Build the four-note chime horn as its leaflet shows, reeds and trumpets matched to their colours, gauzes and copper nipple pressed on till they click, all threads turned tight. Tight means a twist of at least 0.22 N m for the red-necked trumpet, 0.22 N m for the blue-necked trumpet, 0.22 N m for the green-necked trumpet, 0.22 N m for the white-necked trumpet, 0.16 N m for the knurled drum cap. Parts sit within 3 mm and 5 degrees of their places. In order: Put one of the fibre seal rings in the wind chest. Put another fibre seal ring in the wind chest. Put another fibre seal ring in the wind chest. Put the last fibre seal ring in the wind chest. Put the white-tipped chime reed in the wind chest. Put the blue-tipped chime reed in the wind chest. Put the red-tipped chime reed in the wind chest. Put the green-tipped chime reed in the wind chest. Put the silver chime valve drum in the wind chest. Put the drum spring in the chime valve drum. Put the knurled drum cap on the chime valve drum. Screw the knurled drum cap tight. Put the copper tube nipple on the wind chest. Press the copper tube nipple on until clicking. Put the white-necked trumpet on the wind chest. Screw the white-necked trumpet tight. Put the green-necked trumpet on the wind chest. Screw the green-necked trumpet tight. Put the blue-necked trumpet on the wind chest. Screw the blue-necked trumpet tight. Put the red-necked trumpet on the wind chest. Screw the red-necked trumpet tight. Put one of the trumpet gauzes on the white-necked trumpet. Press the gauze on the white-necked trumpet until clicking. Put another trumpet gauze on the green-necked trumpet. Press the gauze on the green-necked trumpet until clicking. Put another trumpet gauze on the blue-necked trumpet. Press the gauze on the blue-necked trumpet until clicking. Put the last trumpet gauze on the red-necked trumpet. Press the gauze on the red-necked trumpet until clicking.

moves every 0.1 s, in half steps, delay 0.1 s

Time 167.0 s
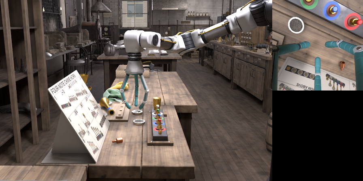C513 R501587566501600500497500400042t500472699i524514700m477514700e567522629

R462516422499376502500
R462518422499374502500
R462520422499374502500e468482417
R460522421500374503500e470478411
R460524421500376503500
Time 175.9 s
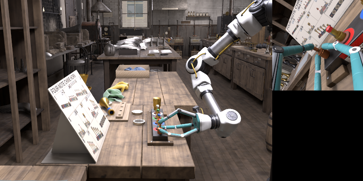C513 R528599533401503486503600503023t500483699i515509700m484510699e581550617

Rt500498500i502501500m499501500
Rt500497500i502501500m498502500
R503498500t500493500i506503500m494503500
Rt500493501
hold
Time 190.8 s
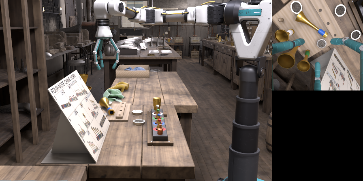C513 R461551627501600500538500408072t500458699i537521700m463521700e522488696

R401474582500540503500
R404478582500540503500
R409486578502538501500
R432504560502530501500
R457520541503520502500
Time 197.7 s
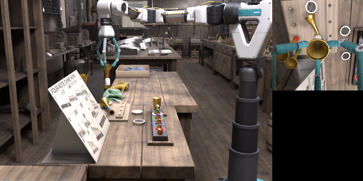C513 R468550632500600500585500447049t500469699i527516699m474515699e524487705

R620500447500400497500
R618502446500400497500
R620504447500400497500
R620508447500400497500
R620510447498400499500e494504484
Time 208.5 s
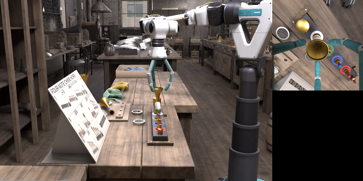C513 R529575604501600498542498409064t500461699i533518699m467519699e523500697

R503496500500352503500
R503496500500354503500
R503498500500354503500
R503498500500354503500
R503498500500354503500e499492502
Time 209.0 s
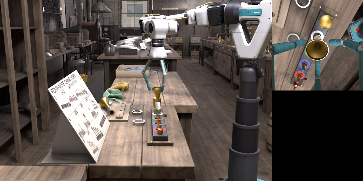C513 R529575604501600499600499498064t500461699i533518699m467519699e523499696

R504498501500354503500
R503498500500362503500t500503500i498499500m502499500
R503496500500402503500t500505500i496498500m504498500
R503496500t500505500
R504498501502484501500t500505500i496498500m504498500
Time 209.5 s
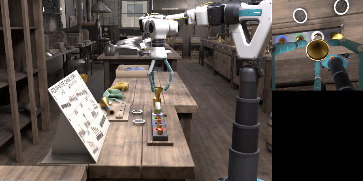C513 R529575604500600500559500581057t500465699i530517699m470518699e522498695

R504498501t500505500i496498500m504498500
R504498501500500500500t500500499i496498500m504498500
Rt500504499i495498499m504497499
Rt500513497i486492496m514492496
Rt500521495i476487493m523487493
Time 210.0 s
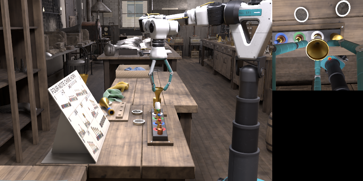C513 R529575604500600500557500582052t500467699i528516699m472516699e522498695

Rt500522494i474485492m525485492
R504498501500508500500
R504498501500550500500
R504498501500596500500
R504496501500630500500m524484492e502500501
R504496501500642500500
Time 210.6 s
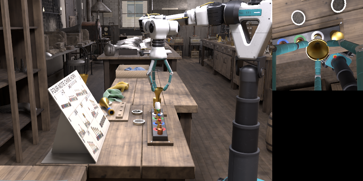C513 R529575604500600500576500565050t500469699i527515699m474516699e522498695

R504498501500646500500
R503498500500648500500
R504498501500648500500
R503496500500648500500e502504504
R504498501500646500500
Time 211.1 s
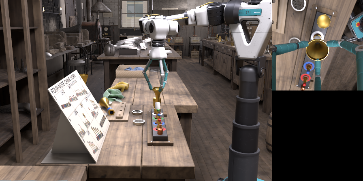C513 R529575604500600500593500462050t500469699i527515699m473516699e522499695

R504498501500646500500
R504498501500646500500e501500506
R504496501500648500500
R504496501500648500500
R503498500500648500500
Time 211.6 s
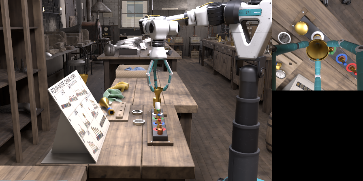C513 R529575604500600500507500400050t500469698i526516699m473516699e523500695

R503498500500646500500
R504498501500646500500t500520495m525482491
R504496501500648500500e502502504
R504498501500648500500
R504498501500648500500
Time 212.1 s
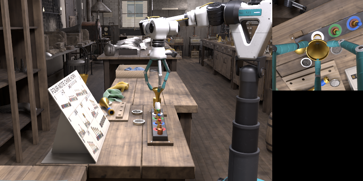C513 R529575604500600500413500450050t500469698i527516699m473516699e523502695

R504498501500646500500
R504496501500646500500
R504498501500638500500e502504504
R504498501500598500500
R504496501500550500500
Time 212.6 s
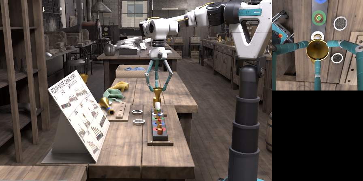C513 R529576604500600500417500555050t500469698i527516699m473516699e523504695

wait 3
Rt500515497i481488494m518486494
Rt500505499i493496498m506495498
Rt500499500i501500500m499500500
Rt500499500i501501500m499501500
Rt500498500i501501500m499501500
Rt500498500i501501500m498501500
R503498500t500496500i503501500m496502500
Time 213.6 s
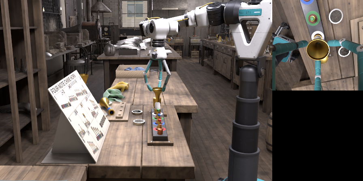C513 R529575604500600500431500572055t500466699i530517699m471518699e523504695

Rt500498500m497501500
Rt500498500i502501500m498501500
Ri501501500m499500500
R503498500500492500500t500498500i501501500m499500500
R503498500500452500500
R503498500500404500500t500499501m499500501
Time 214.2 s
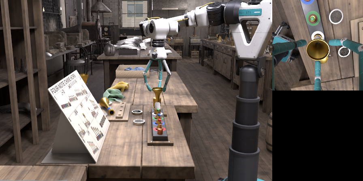C513 R529576604500600500429500570062t500462699i533519699m468519699e523504695

R504496501499370502500e500488507
R504496501499356502500m499500500
R504496501500354500500
R503498500500354500500
R503498500500354500500
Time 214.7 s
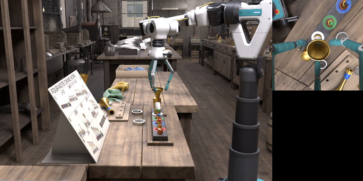C513 R529575604500600500402500479064t500462700i533519699m467519699e523502695

R503498500500352500500e499490504
R503498500502352501500
R503498500502354501500
R503498500500354500500
R503498500500354500500e500488507
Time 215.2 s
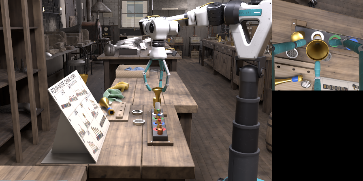C513 R529576604500600500476500403064t500462700i533519699m467519699e523501695

R503496500500352500500
R503496500500352500500
R504498501502354501500
R504498501500354500500
R504498501499354502500
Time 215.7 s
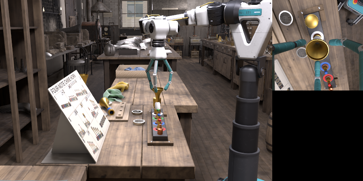C513 R529576604500600500577500436064t500462700i533519699m467519699e522499695

R503496500499352502500e500488507
R503498500499352502500
R503496500502354501500
R504498501502354501500
R503498500500362500500t500503500i498499500m502499500
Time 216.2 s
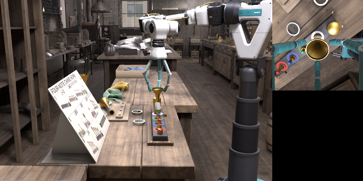C513 R529575604500600500591500541064t500462700i533519699m467519699e522498695

R503498500500402500500t500505500i496498500m504498500
R502496501500450500500t500505500m504498500
Rt500505500i496498500m504498500
Rt500505500i496498500m504498500
R504498501t500500499m504498500
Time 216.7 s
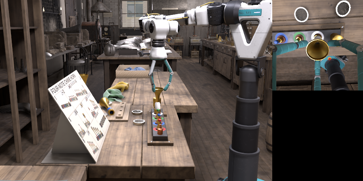C513 R529575604500600500556500583054t500467700i529517699m471517699e522498695

Rt500502499i499499500m501500500
Rt500510498i490494498m510494498
Rt500519496i480488494m519489494
Rt500524494i473484491m526485491
R504498501500508500500
R504498501500550500500t500522494
R504498501500596500500e501496506
R504498501500632500500m524485492
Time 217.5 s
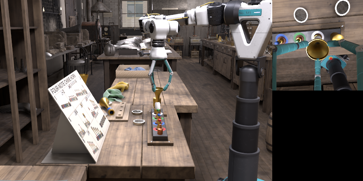C513 R529575604500600500563500577049t500469699i527516699m474515699e522498695

R504498501500644500500
R504498501500646500500
R504498501500646500500
R504498501500646500500
R504498501500648500500e502504504
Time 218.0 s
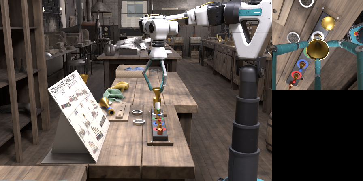C513 R529576604500600500599500484049t500469699i527516699m474515699e522499695

R504498501500648500500
R504498501500648500500
R504498501500646500500
R504498501500646500500e501500506
R506498499500646500500i475483492
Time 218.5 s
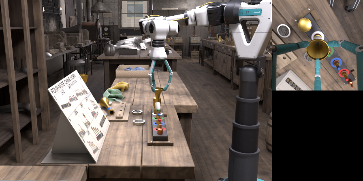C513 R529576604500600500528500404049t500469699i527517699m473515699e523501695

R506498499500648500500
R506498499500648500500
R506498499499646502500
R506498499499646502500
R506498499500646500500t500521495i475482491e501500508
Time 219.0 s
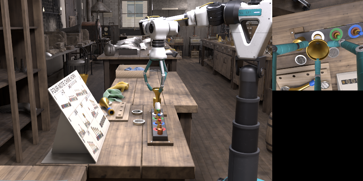C513 R529576604500600500426500433049t500470699i527517699m474516699e523502695

R504498498498648499500
R504498498500648500500
R504498498500648500500
R504498498500638500500
R503498500500596500500
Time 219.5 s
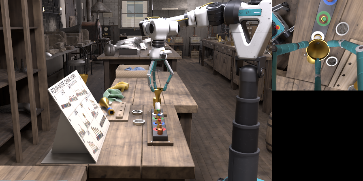C513 R529576604500600500407500537049t500470699i527516699m474516699e523503695

R503496500499550502500
hold
hold
R503498500500500500500
Rt500515496i480487494m518487494
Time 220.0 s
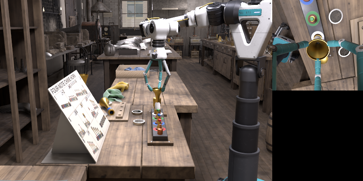C513 R529576604500600500431500572049t500469699i527516699m474516699e523504695

Rt500505499i493496499m506496499
Rt500499500i501500500m500501500
Rt500499500i501501500m499501500
Rt500498500i501501500m499501500
Rt500498500i502501500m498501500
Rt500496500i504502500m496502500
Rt500496500m495502500
Ri502501500
Ri501500500m498500500
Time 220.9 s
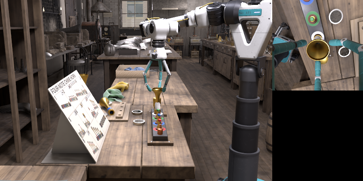C513 R529576604500600500431500572063t500463699i533520699m468519699e523504695

R504496501500492500500
R504496501500450500500
R503496500500404500500e499490504
R503498500500368500500t500499500
R503498500500356500500
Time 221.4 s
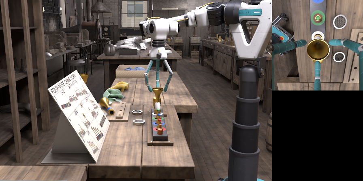C513 R529576604500600500410500544064t500463699i533519699m467519699e523504695

R504498501500354500500
R503498500500354500500e499488504
R503498500500354500500
R503496500500352500500
R504498501500352500500
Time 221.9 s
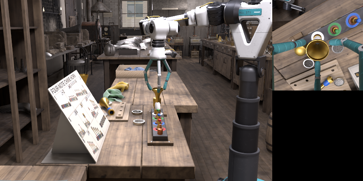C513 R529576604500600500421500439064t500462699i533519699m467519699e523502695

R503496500499352502500
R503498500499354502500
R503498500499354502500e499488504
R503498500502354501500
R503496500502352501500
